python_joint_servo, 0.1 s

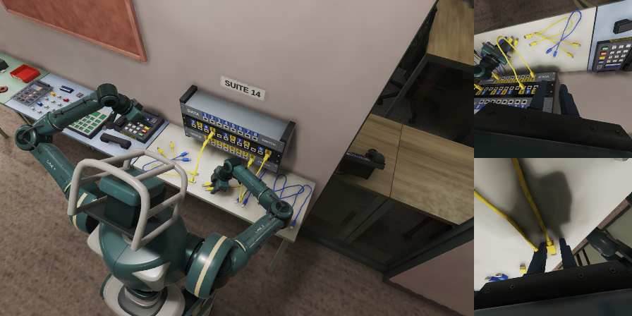R joints 75 24 -91 88 99 -70 -64, 425 1 775, -23 36 -90, -83 -55 -1, 26. L joints 147 70 -113 115 111 -86 22, 411 288 1109, 40 -17 -90, 40 92 0, 26. Torso joints 308. Base. Camera -128 -345 1929, 54 23 -81, 44 -90 4
right.servo_j([1.308, 0.413, -1.590, 1.534, 1.730, -1.218, -1.117])
right.gripper.move(0.026)
left.servo_j([2.570, 1.220, -1.975, 2.004, 1.933, -1.502, 0.376])
left.gripper.move(0.026)
torso.move(0.308)
base.move(0.000, 0.000, 0.000)

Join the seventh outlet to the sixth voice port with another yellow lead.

right.gripper.move(0.000)
